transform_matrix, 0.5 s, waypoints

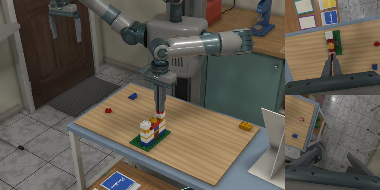R 419 -432 271, 0 0 -100, 0 -100 0, 128. L 652 148 140, 1 0 -100, -25 -97 0, 7. Base. Camera 1887 647 1009, -78 -36 -52, -41 91 -3
right matrix: 1.000 0.000 0.000 0.419 0.000 -1.000 0.002 -0.432 0.000 -0.002 -1.000 0.271; gripper: 0.128
left matrix: 0.968 -0.253 0.005 0.652 -0.253 -0.968 -0.002 0.148 0.006 0.001 -1.000 0.140; gripper: 0.007
base: 0.000 0.000 0.000

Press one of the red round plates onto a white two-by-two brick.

right matrix: 1.000 0.000 -0.004 0.421 0.000 -1.000 -0.002 -0.432 -0.004 0.002 -1.000 0.270
left matrix: 0.965 -0.262 -0.002 0.654 -0.262 -0.965 -0.007 0.148 0.000 0.007 -1.000 0.149; gripper: 0.047
base: 0.000 -0.001 0.000
